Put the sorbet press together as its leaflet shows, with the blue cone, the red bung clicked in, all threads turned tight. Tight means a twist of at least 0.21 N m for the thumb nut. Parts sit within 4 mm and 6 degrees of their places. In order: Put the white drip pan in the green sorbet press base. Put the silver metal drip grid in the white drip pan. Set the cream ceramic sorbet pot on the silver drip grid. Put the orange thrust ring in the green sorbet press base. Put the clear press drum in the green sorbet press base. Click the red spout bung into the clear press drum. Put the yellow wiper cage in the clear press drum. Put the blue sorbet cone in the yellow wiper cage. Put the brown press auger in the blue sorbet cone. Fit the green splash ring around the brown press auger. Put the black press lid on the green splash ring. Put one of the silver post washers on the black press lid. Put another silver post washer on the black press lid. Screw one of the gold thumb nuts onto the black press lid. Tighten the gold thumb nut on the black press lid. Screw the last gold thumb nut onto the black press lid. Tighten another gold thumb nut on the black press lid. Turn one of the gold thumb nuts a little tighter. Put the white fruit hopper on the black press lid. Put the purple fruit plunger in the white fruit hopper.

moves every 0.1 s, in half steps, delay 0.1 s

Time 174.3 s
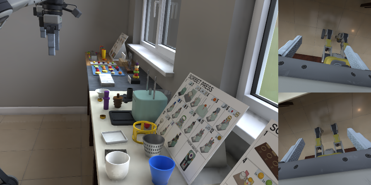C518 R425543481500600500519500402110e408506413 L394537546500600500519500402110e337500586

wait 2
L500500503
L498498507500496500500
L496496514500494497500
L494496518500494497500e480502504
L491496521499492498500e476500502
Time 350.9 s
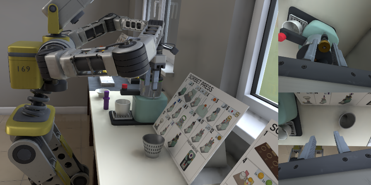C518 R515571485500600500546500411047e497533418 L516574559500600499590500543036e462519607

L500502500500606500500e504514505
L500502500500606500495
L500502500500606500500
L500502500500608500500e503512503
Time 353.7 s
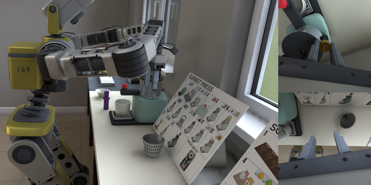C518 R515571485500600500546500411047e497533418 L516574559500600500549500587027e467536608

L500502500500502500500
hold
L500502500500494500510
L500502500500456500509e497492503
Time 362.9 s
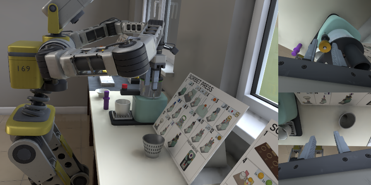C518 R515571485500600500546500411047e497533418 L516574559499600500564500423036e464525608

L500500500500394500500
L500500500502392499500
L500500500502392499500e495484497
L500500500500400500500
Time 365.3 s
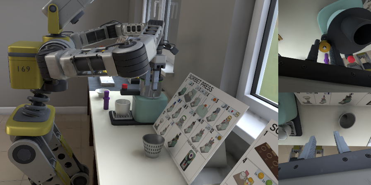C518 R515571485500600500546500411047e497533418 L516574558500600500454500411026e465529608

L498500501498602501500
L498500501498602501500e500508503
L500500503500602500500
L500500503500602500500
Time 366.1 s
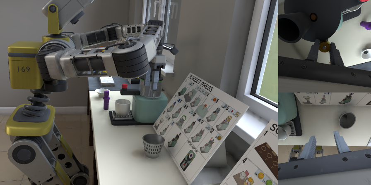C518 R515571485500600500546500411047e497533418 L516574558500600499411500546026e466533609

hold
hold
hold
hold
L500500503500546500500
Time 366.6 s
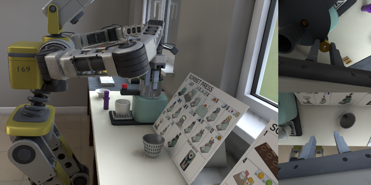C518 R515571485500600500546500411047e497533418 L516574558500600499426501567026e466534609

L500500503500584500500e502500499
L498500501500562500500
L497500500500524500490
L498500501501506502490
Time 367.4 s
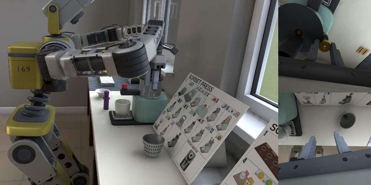C518 R515571485500600500546500411047e497533418 L516574559500600499459501591028e466534609

hold
hold
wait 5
L498500501500506500500
L498500501500536500500
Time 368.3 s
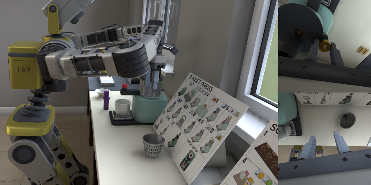C518 R515571485500600500546500411047e497533418 L516574559500600499459501591028e466534609

L498500501500572500500
L498500501500586500500
L498500501500588500500e503500497
L498500501500588500490
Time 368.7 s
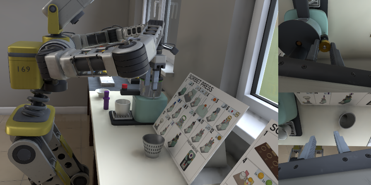C518 R515571485500600500546500411047e497533418 L516574559500600499510501600027e466536609

L500500500500582500490
L501500502500552500490
L501500502500520500500
hold
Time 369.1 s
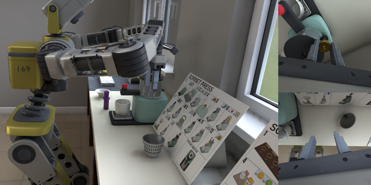C518 R515571485500600500546500411047e497533418 L516574559500600499553501585029e467536609

hold
hold
hold
hold
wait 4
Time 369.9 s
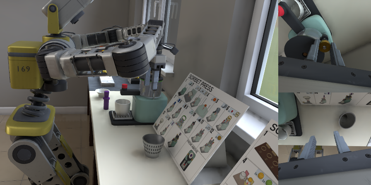C518 R515571485500600500546500411047e497533418 L516574559500600499555501584028e467536609

hold
L500500500500460500510
L500500500502422499507e497494503
L500500500502410499500
L500500500500410500500
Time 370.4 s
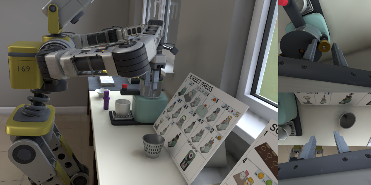C518 R515571485500600500546500411047e497533418 L516574559500600500528500596035e466536609

L500500500500410500500e497490500
L500500500500408500500
L499498498500408500500
L500500500500410500500
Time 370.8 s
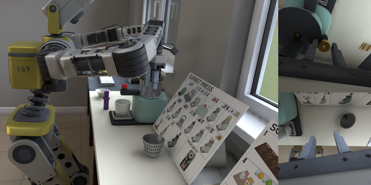C518 R515571485500600500546500411047e497533418 L516574559500600500459500591035e466534609

L500500500500410500500e499488498
L500500500500410500500
L500500500500410500500
L500500500500416500500
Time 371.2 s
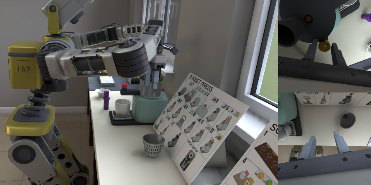C518 R515571485500600500546500411047e497533418 L516574559500600500410500544035e465533609

L500500500500448500500
L500500500500482500500
hold
hold
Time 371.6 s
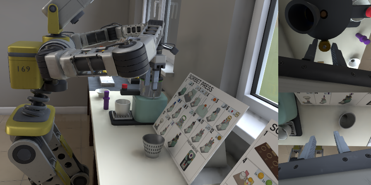C518 R515571485500600500546500411047e497533418 L516574559500600500400500505035e465532609

hold
L500500500500540500485e498498501
L499500498500578500500
L499500498500590500500
L499500498501586502500
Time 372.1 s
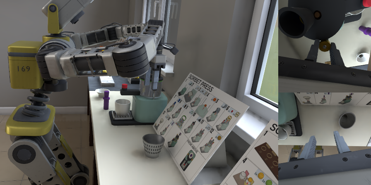C518 R515571485500600500546500411047e497533418 L516574559500600499406501533028e465533609

L498500501500554500500
L498500501500520500500
hold
L498500501500500500490
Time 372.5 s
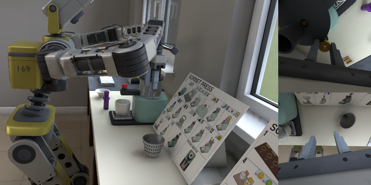C518 R515571485500600500546500411047e497533418 L516574559500600500427500568028e466534609

hold
hold
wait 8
L498500501501542502500e500494497
L498500501501580502500
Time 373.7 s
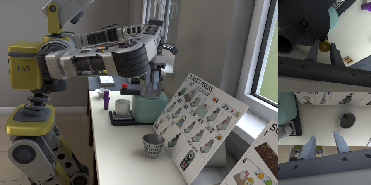C518 R515571485500600500546500411047e497533418 L516574559500600499427501569028e466534609

L498500501500558500500
L498500501500522500500
L498500501500508500500
hold
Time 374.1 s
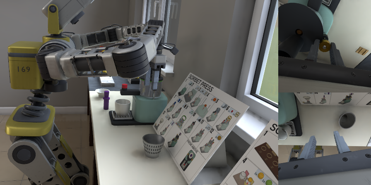C518 R515571485500600500546500411047e497533418 L516574559500600500457500590027e466534609

hold
hold
hold
hold
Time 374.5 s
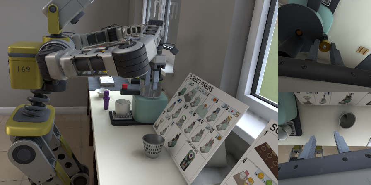C518 R515571485500600500546500411047e497533418 L516574559500600499459501591027e466534609

hold
hold
L498500501501500502513
hold
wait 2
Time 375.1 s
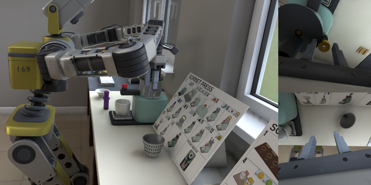C518 R515571485500600500546500411047e497533418 L516574559500600499459501591040e466534609

hold
hold
hold
hold
R502498512 L500484500
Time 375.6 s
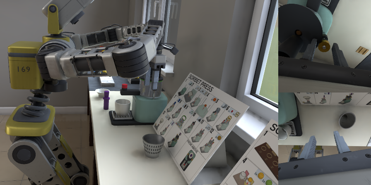C518 R515571485500600500546500411047e497533418 L516574559500600500459500591040e466534609

R505496527500498500500 L498466501
R510492552500494500500 L485444507500492500500e487462503
R514488572500492500500 L466436515500480500540e470448514
R513486583500492500500 L441472529500464500540e453472540
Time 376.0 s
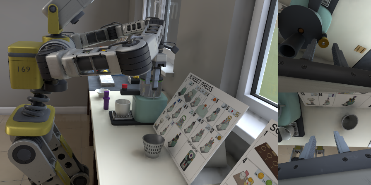C518 R516570491500600500547500412047e499532424 L515567559500600500457500590040e465530609

R514486588500492500500 L422518537500452500540e440502559
R516486591500492500500e510466586 L414542541500448500533
R515486589502492499500e502464587 L413548539500446500500
R514484585502492499500 L413548539498446501500
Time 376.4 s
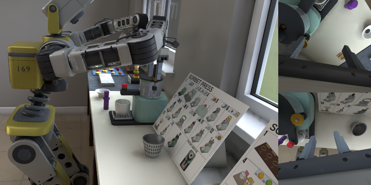C518 R520567511499600499553500415047e504527443 L499567567501600500430500571106e452528620

R513490575500492500500 L415548542500446503500
R510504549 L421550546500444503500
R504518520502498499500 L425552545498444501500
R501514504 L432552547501444502500
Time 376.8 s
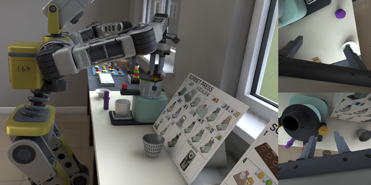C518 R523565526499600499557499418047e504525459 L481578577500600500407500536106e434535631

L439550549501444502500
L444550552500444500500
L450550552500444500500
L458550553500444503500
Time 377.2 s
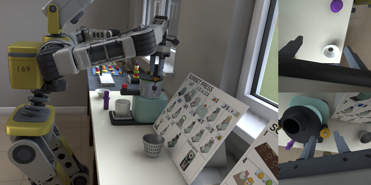C518 R523567527500600500557500418047e504526459 L467590588501600500400501493106e414543636

L465550555500444503500
L469552557501444502500
L472552557502444499500
L472550557500444500500
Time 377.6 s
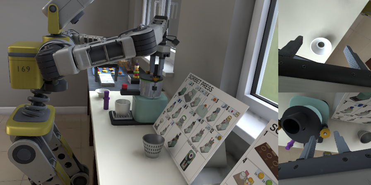C518 R523567527500600500557500418047e504526459 L459601600500600499413499451106e396548635

L474548553501448502500
L483542535503464500500e470508489
L491534518502484499500
L498518507500496500500
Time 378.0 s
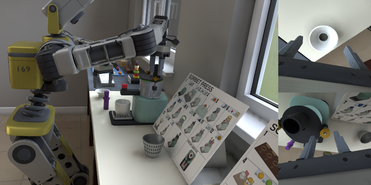C518 R523567527500600500557500418047e504526459 L453612611500600500437500422106e385549633

R500500500
L502500499500500500500
hold
hold
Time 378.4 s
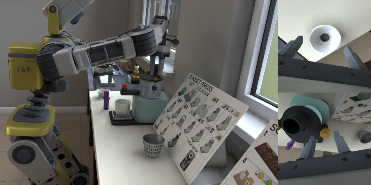C518 R523567527500600500557500418047e504526459 L453614612500600500439500421106e385550632

R502514499500496500500
R503528497500494500500
R504532499500496500500
R503528500500498500500
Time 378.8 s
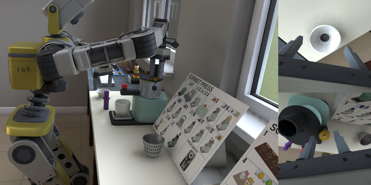C518 R523571527500600500560500420047e504527458 L453614611500600500439500421106e385550632

R500516500
hold
hold
R500502500500500500474
hold
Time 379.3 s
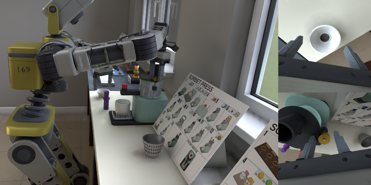C518 R523574527500600500560500420047e505529458 L453614611500600500439500421106e385550632

R500500500
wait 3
R500500500500500500490
hold
R500500500500506500500
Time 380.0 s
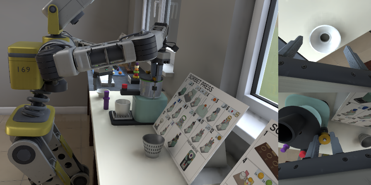C518 R523574527500600500560500420027e505530458 L453614611500600500439500421106e385550632

R500500500500540500500
R500500500500582500500
R500500500500600500500e497484500
R500500500500604500500
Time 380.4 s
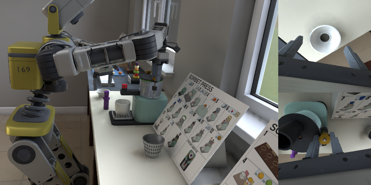C518 R523574527500600500532500405027e505529458 L453614611500600500439500421106e385550632

R500500500500604500500
R500500500500604500500
R500500500499606498500
R500500500499606498500
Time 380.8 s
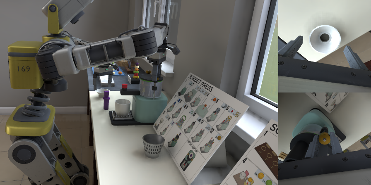C518 R523574527500600500455500411027e504526458 L453614611500600500439500421106e385549633

R500500500500606500500e494482500
R500500500500606500500
R500500500500604500500
R500498500500604500500
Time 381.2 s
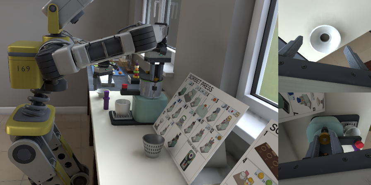C518 R523574527500600500404500471027e503523458 L453614611500600500439500421106e385549633

R500498500500606500500
R500498500499606498500
R500498500499606498500
R500498500499606498500e490478503
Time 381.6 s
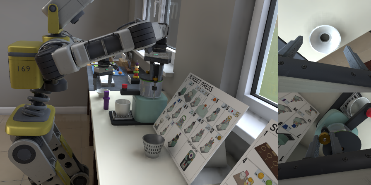C518 R523574527499600500412500548027e502520458 L453614611500600500439500421106e385549633

R502498499499606498500
R502498499499608498500
R502498499499608498490
R500500500500606500490
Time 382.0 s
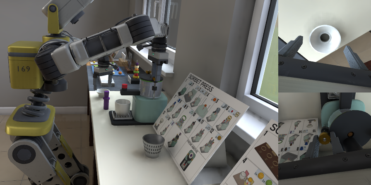C518 R523574527500600500473500596029e500516458 L453614612500600500439500421106e385549633

R500500500499606498490e487476506
R500500500499602498490
R500500500500566500490
R500500500500526500500
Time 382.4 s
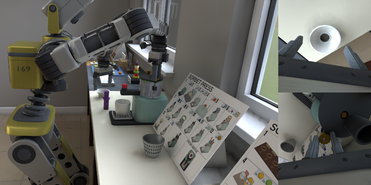C518 R523574527500600500549500587029e498512460 L453614611500600500439500421106e385549632

hold
hold
hold
hold
R500500500500544500500
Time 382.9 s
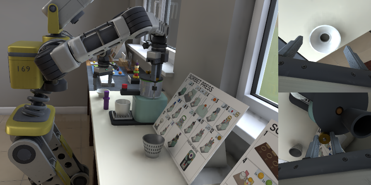C518 R523574527500600500559500581028e498511460 L453614611500600500439500421106e385549633

R500500500500580500500
R500500500500558500500
hold
hold
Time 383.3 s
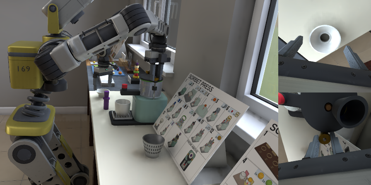C518 R523574527500600500585500553028e496509460 L453614611500600500439500421106e385549633

hold
R500500500500504500513
hold
hold
R500500500500500500500
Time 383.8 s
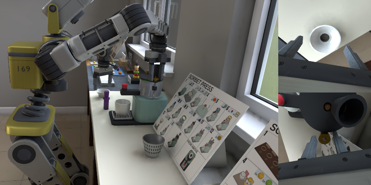C518 R523574527500600500586500552041e496509461 L453614611500600500439500421106e385549633

hold
hold
R500486500 L500514500
R500468497500500500510 L500530500
R504452476 L499534498
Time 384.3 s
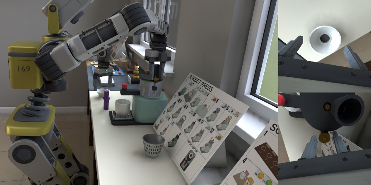C518 R523572527500600500586500552041e496509460 L453616611500600500439500421106e385549633

R508444454 L500530497
R512454430 L500518497
R515472412 L500506500502500499474
R517498405
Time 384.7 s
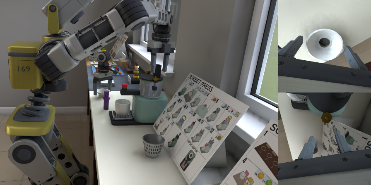C518 R525561515500600500586500552051e494505452 L453622611500600500439500421105e387549633

R517520408e491506424
R516536416e490512432 L500500500500500500494
R512540424
R509534443
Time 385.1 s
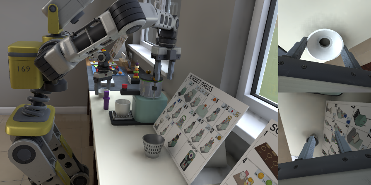C518 R529566495500600500586500552051e492506435 L453622611500600500439500421084e387549633

R506522466
R504512486
R502504496
hold
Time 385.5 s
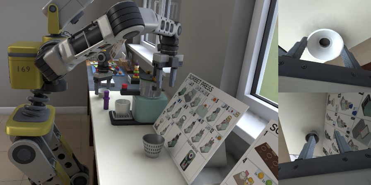C518 R530571488500600500586500552051e491509428 L453622611500600500439500421084e386549633

hold
L502484499
L505464496500498500500
L518444485500492500500
L532426470498486501500
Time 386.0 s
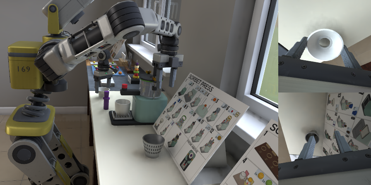C518 R530571488500600500586500552051e491509428 L454618611500600500439501421084e386549633

L542418462498484501500
L545416460500482500500
L546416459500480500500
L548416457500482500500e580472506
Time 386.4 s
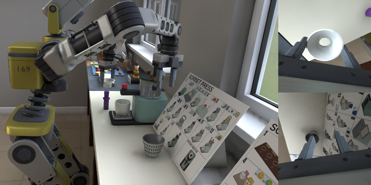C518 R530571488500600500586500552051e491509428 L461603604500600500448500415084e397548636

L548416457500482500500e582464502
L546418459500480500500e580462496
L546420459500480500500e578458490
L549418456500480500500e575450484
